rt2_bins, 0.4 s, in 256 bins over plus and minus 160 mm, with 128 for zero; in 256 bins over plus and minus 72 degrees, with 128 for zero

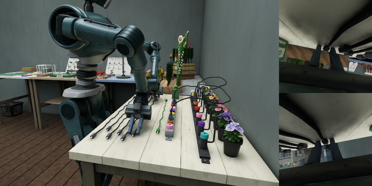R 348 -278 15, 0 -81 -59, 100 1 -1, 23. L 346 343 16, 0 81 -59, -100 0 0, 23. Base. Camera 527 -896 322, -24 95 -22, 97 24 0

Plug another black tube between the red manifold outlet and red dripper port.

0 128 128 128 128 128 128 254 128 128 128 128 128 128 254 128 128 128
